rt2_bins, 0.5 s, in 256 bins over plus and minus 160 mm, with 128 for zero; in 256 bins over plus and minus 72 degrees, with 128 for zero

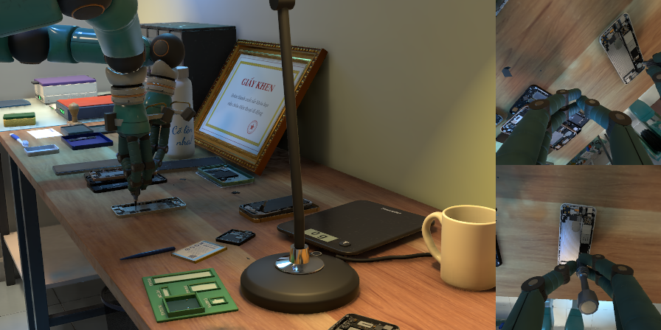R 516 -83 59, 1 0 -100, 11 -99 0, 3, tips 0 -9 145, 12 9 146, -12 13 145. L 580 46 55, -29 -12 -95, -70 -65 29, 0, tips 0 6 145, 12 -4 146, -12 -3 146. Base. Camera 172 -1256 391, 43 87 -25, 90 -45 -2

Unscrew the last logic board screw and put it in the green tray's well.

0 129 128 129 128 128 128 255 128 123 131 128 132 130 128 132 130 128 128 128 128 128 128 255 128 128 128 128 128 128 128 128 128 128 128 128
